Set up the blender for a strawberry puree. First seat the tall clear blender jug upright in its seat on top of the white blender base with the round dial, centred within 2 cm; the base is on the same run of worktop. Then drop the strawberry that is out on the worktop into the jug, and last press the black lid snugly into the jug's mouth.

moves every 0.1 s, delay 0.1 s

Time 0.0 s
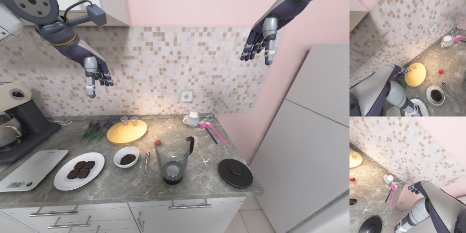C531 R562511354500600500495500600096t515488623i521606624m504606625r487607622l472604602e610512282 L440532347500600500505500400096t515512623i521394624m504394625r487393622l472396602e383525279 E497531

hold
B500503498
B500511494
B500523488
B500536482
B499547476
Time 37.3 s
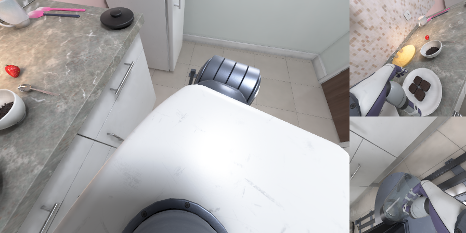C566 R525715275472530409437566541000t516538624i520553625m504551623r487552623l472566609e556611338 L391550225492599507575510435096t515512623i521394624m504394625r487393622l472396602e409538129 E440566

Rt503535481i498481490m500496497
Rt503537480i496480490m500495497l501498500
Rt502530485i497484492m501498498l501499500
hold
R500499500503501500500t502534482i497481491m501496498r502492496l501499500
R500497500506501500500t503536481i497480490m500495498r502491496
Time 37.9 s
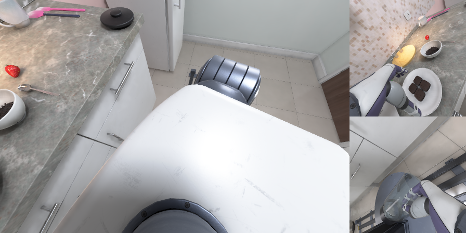C566 R525715275472530409437566541000t517538624i522553625m505550623r487551622l472565609e556611338 L391550225492599507575510435096t515512623i521394624m504394625r487393622l472396602e409538129 E440566

R497494501509498500500
R490492505511493500500
R483490509512488500500r502492496
R479488510511485500500
R478487510511484501500
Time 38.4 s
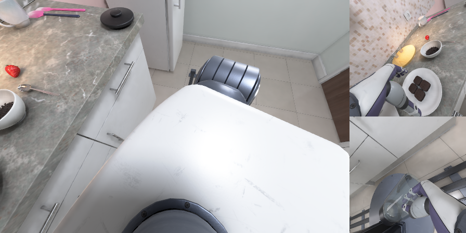C566 R522712276479541411434561544000t517538624i522553625m504549623r487550622l473564609e559606341 L391550225492599507575510435096t515512623i521394624m504394625r487393622l472396602e409538129 E440566

R478487509511484502500
R479487508511484503500t501536481i497478489l500499500
R481488506511484504500
R483488505511484505500
R484488503510484505500
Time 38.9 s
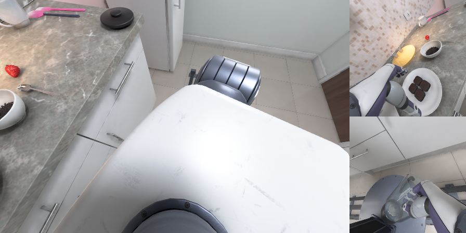C566 R513707279502556417421552533000t517539624i520554625m504549623r488549621l473563609e559600347 L391550225492599507575510435096t515512623i521394624m504394625r487393622l472396602e409538129 E440566

R486489503510484506500
R487490502511484506500
R489490501511485507500t500534481l500499500
R491490499510485507500
R492491497509485508500
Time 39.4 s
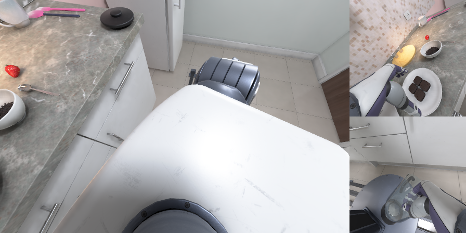C566 R507702280518569430411541517000t517539624i520554625m504549623r488549622l473563609e564599345 L391550225492599507575510435096t515512623i521394624m504394625r487393622l472396602e409538129 E440566

R494492495509485508500
R495492492509485509500
R496492490509484510500
R497493489508485510500
R498493488507485510500
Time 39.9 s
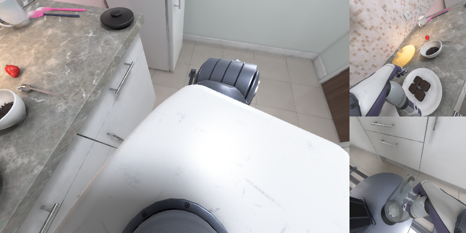C566 R505699277525581446404528497000t517539624i520554625m504549623r488549621l472562609e565600343 L391550225492599507575510435096t515512623i521394624m504394625r487393622l472396602e409538129 E440566

R498494490506488509500
Rt499534482l500499500
hold
hold
hold
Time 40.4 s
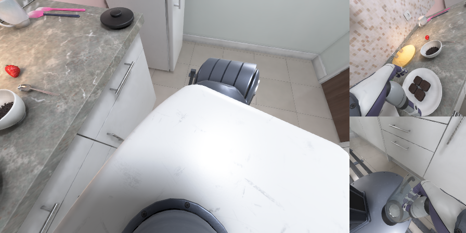C566 R505698274525587457403520484000t516539624i520554625m504549623r488548621l472561609e566601342 L391550225492599507575510435096t515512623i521394624m504394625r487393622l472396602e409538129 E440566

R500496496502494505500
R501493492504488510500m500497498l500499500
R502491490505484512500
R505491491505484512500
R506491492504484512500t498533482i499475487r500497498l501499500
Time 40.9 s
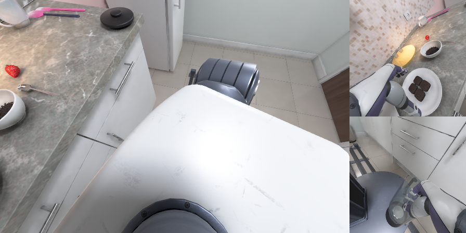C566 R505696271521591465405510469000t516540624i520556626m504549622r488547620l472560609e566601342 L391550225492599507575510435096t515512623i521394624m504394625r487393622l472396602e409538129 E440566

R506490494503485513500
R507492497502485513500
R508494498502484513500
R509496500501484513500
R509498501500484513500
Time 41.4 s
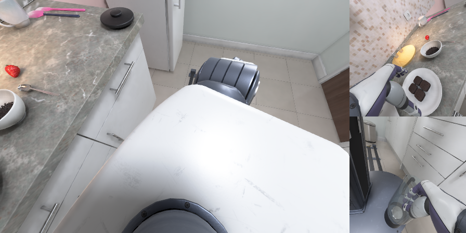C566 R508693269509596475417494445000t517539624i521555626m504549622r487548621l473560609e565598345 L391550225492599507575510435096t515512623i521394624m504394625r487393622l472396602e409538129 E440566

R509500503499485513500
R510502505499485513500
R511504506499485513500
R511506507498485513500
R511507509497485513500
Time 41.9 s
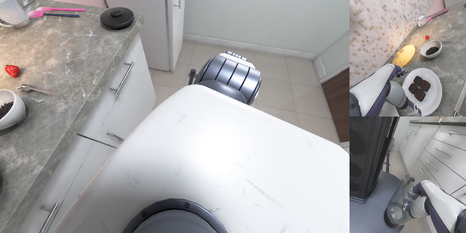C566 R513695271495597475437478425000t517539624i521555626m504549622r487548621l473560609e558595351 L391550225492599507575510435096t515512623i521394624m504394625r487393622l472396602e409538129 E440566

R511507510496485513500
R509506509496487511500
R507504506497490508500t496534482l500498500
R503501503497495505500
hold
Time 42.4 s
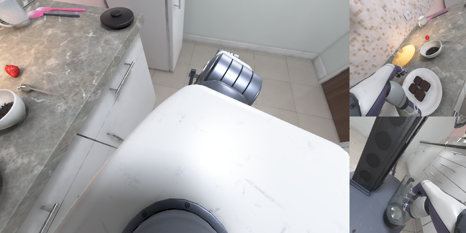C566 R517699275486594469459466415000t517539624i521554626m504549622r487548621l472560609e552595354 L391550225492599507575510435096t515512623i521394624m504394625r487393622l472396602e409538129 E440566

R500498500498500502500
R500498500
hold
E507497
R500498500498500502500 E530486
E562469
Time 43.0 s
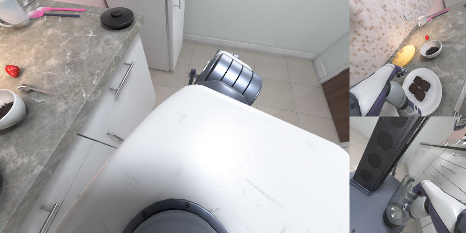C566 R517699275485594468460465416000t517539624i521554626m504549622r487548621l472560609e551596354 L391550225492599507575510435096t515512623i521394624m504394625r487393622l472396602e409538129 E440566

Rt495534481m500498499l501497499 E596452
E622439
E635433
E632434
Rl500499500 E613443
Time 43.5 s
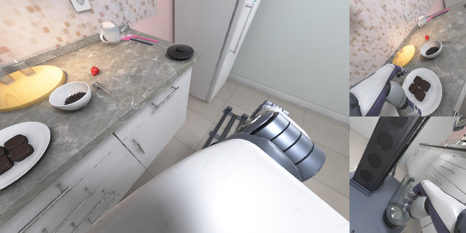C552 R534703260472593478425464444000t517539624i521554626m504549622r487548621l473559609e600600314 L399553274496599509537510408096t515512623i521394624m504394625r487393622l472396602e371541180 E467552

E581459
hold
hold
hold
hold
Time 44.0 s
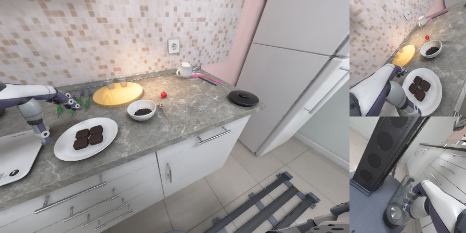C540 R542707243465593492409464479000t517539624i521554625m504549622r487548621l473559609e625604264 L424557310500599510496510401096t515512623i521394624m504394625r487393622l472396602e361545236 E492540

hold
hold
Rt494534481i498475487l501499500
R500497500
R500495501 L500497500
R500491501e500492503 L500493500e500493500
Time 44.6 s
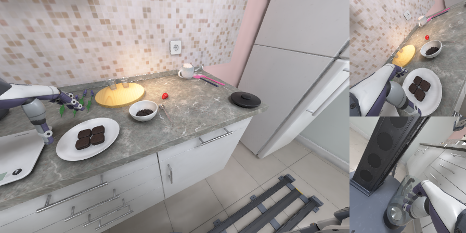C540 R542707242465593492409464480000t516539624i520554625m504549622r487548621l473559609e625604263 L425557311501599510495510401096t515512623i521394624m504394625r487393622l472396602e361545237 E492540

R500487500e500487503 L500489500e500488500
R500483500e500483501 L500486500e500484499
R500481499e501481499 L500483500e500483500
R500477500e501478499 L500479500e500479500
R500474500e502475499 L500476500e500477501
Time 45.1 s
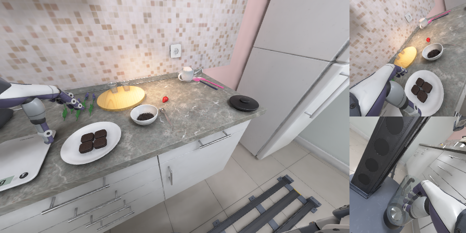C540 R542706242465593492409464480000t516539624i520554625m504549622r487548621l473559609e625604264 L425557311501599510495510401096t515512623i521394624m504394625r487393622l472396602e361546238 E492540

R500470501e503472499 L500473500e500476501
R500470501e503472499 L500472499e500475501
R500471500501500502500e502473499 L500474500e500475501
R500473500t494534482m501498500r501497499l500498500e501474499 L500475500e500476500
R500475500e501475499 L500477500e500477500
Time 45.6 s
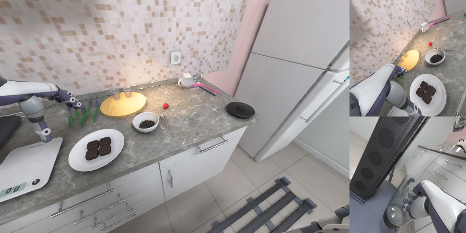C540 R542705242465593493409464480000t516539624i520554625m504549622r487548621l473559609e626603264 L425556311500599510495510401096t515512623i521394624m504394625r487393622l472396602e361546238 E492540

R500475500e501476499 L500477500e500477499
R500476500e501476499 L500478500e500478500
R500475500e501475499 L499476500e500477500
R500474500e501475499 L500476499e500476500
R500475500e501476499 L500477499e500476499
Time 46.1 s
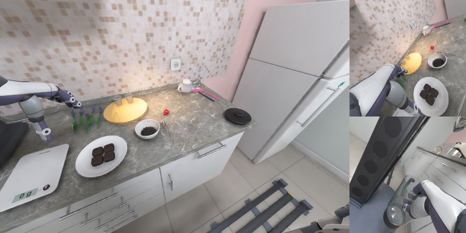C540 R542705242465593493409464480000t515538624i520554625m505549623r488548621l472559609e626602264 L425556311501599510495510401096t515512623i521394624m504394625r487393622l472396602e361545238 E492540

R500474500e502475499 L500477500e500477500
R500475500e501476499 L500477500e500478500
R500476500e501476499 L500478500e500478500
R500475500t494534482m500499499l500497499e501476499 L500477500e500477500
R500475500e501476499 L499478500e500477500
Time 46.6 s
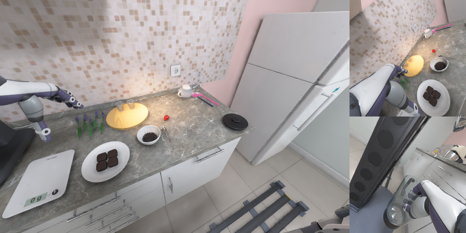C540 R542705242465593493409464480000t515538624i520554625m505549623r488548621l472559609e626603264 L425556311501599510495510401096t515512623i521394624m504394625r487393622l472396602e361546238 E492540

R500475500e501475499 L500477500e500477499
R500475500e501476499 L500477500e500477500
R500475500e501476499 L500477500e500477500
R500474500e502475499 L500476500e500477500
R500477500e501477499 L500479499e500479499
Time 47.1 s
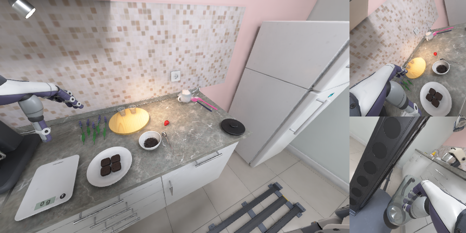C540 R542705242465593493409464480000t515538624i520554625m505549623r488548621l472557608e626603264 L425555311501599510495510401096t515512623i521394624m504394625r487393622l472396602e361546238 E492540

R500476500e501477499 L500478499e500479500
R500477500e501477499 L500479500e500478500
R500475500e501476499 L499478500e500477500
R500475500e501476499 L500477500e500477500
R500475500e501475499 L500477500e500477500
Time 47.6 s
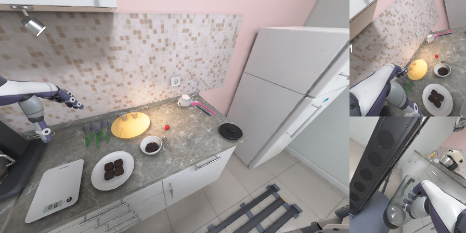C540 R542705242465593493409464480000t515538624i520554625m505549623r488548621l472557608e626602264 L425556311500599510495510401096t515512623i521394624m504394625r487393622l472396602e361545238 E492540

R500475500e501475499 L500476500e500476500
R500474500e501475499 L500476500e500476500
R500474500e501475499 L500477500e500477500
R500474500e501474499 L500477500e500477500
R500475501e501475499 L499477499e500476499
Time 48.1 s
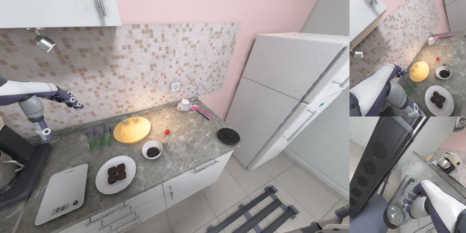C540 R542705242465593493409464480000t515538624i520554625m505549623r488548621l472557608e626603264 L425556311501599510495510401096t515512623i521394624m504394625r487393622l472396602e361546238 E492540

R500475500e501475499 L499476499e500476499
R500475500e501476499 L500477500e500477499
R500477500e501477499 L500479500e500478500
R500479500e500479499 L500482500e500479499
R500483500e499482499 L500486500e499482498
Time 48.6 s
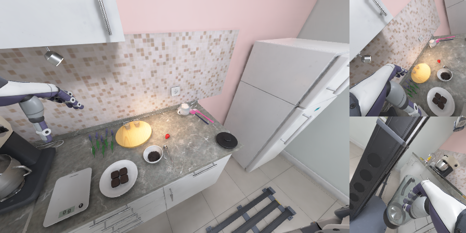C540 R542706243465593493409464480000t515538624i520554625m505549623r488548621l472557608e626604264 L425556311500599510495510401096t515512623i521394624m504394625r487393622l472396602e361546238 E492540

R500487500e498489499 L500490500e500487499
R500492500e500494499 L500494500e500493500
R500495500e501497499
Rr500498499e501499499 L500498500
hold
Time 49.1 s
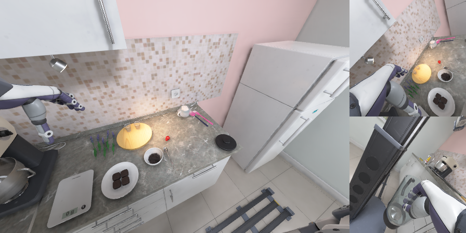C540 R542707242465593493409464480000t515538624i520554625m505549623r488548621l472557608e625604264 L425558311501599510495510401096t515512623i521394624m504394625r487393622l472396602e361545237 E492540

hold
hold
R501493504
R502487510
R503481517500499502500
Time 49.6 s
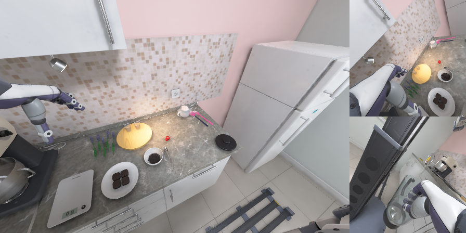C540 R542706243465593493409464480000t515538624i520554625m505549623r487548621l472557608e625603265 L425557311501599510495510401096t515512623i521394624m504394625r487393622l472396602e361545238 E492540

R503476521
R505469526500498502500
R506464531
R507462533
R508461533
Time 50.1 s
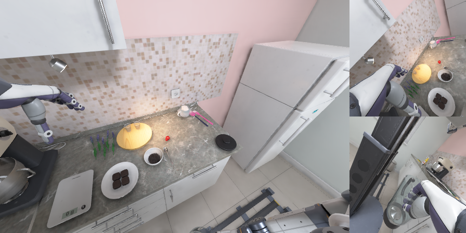C540 R544694254465593492409464478000t515538624i520554625m505549623r487548621l472557608e629592272 L425557311500599510495510401096t515512623i521394624m504394625r487393622l472396602e361545237 E492540

R508460532
R508461531501501502500
R509460531501502502500
R509460531500502502500
R510459530500503502500
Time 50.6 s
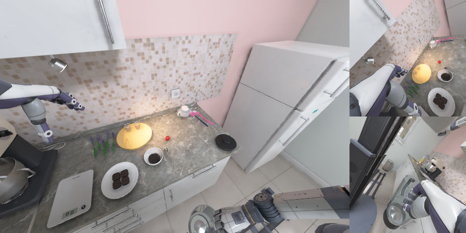C540 R549674271465593493409464479000t515538624i520554625m505549623r487548621l472557608e634575272 L425557311500599510495510401096t515512623i521394624m504394625r487393622l472396602e361545237 E492540

R510460530500504502500i499475486r501499500
R511459529500504502500
R510458529500505502500
R509458527500506502500
R509458527500507502500
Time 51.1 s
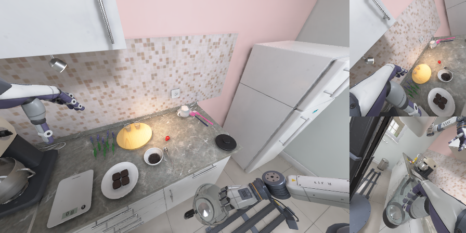C540 R553655286465593495408464486000t516538624i521554625m505549623r488549622l473557608e639564261 L425557311501599510495510401096t515512623i521394624m504394625r487393622l472396602e361545237 E492540

R507457526500507502500t494534482i498476487l499499500
R505457526501507502500
R501456526501507502500
R496456525501507502500
R488458524500505502500
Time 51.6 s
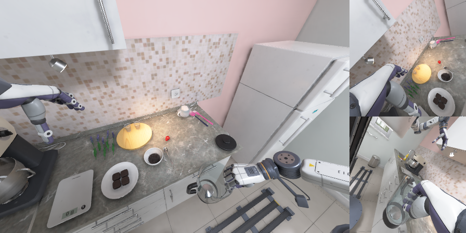C540 R556634299464593499407464497000t515538624i521554625m505549623r488549622l472558609e640558250 L425557311501599510495510401096t515512623i521394624m504394625r487393622l472396602e361545237 E492540

R480461522500503502500
R470467521501499502500
R463472520501496502500
R457478518501493502500l501498500
R456482516501491502500
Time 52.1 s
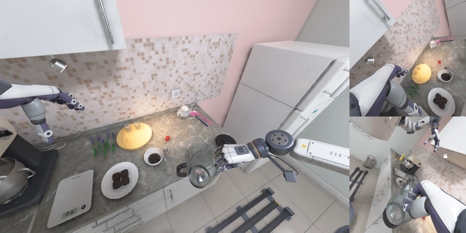C540 R543619310464593498407464497000t515538624i520554625m505549623r488549622l472558609e639560258 L425557311500599510495510401096t515512623i521394624m504394625r487393622l472396602e361545237 E492540

R460487513501491502500e484506550
R465491510501491502500
R474494507501494502500
R481495504501495502500
R491495502
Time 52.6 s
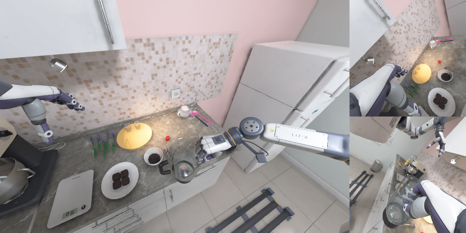C540 R526615315465594494408465484000t515538624i520554625m505549623r488549622l473558609e632563281 L425558311501600510495510401096t515512623i521394624m504394625r487393622l472396602e361545237 E492540

hold
hold
R500498499
hold
B500501500
B499504501
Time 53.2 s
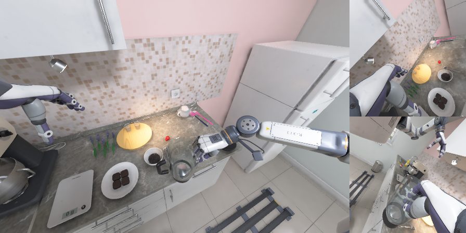C540 R524614315465593494408464482000t515538624i520554625m505549623r488549622l473558609e630563284 L425557311500599510495510401096t515512623i521394624m504394625r487393622l472396602e361545237 E492540

B497509502
B496514503
B495519504
B493524505
B491529506
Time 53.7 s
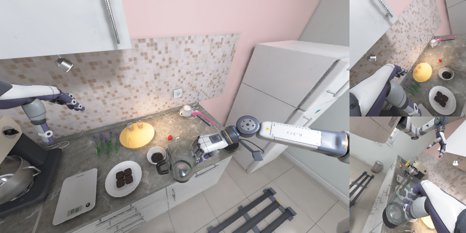C540 R524615315465593493408464482000t515538624i520554625m505549623r488549622l473558609e630563284 L425557311500600510495510401096t515512623i521394624m504394625r487393622l472396602e360545237 E492540

B491533507
B490537508
B489541509
B488545510
B487550511
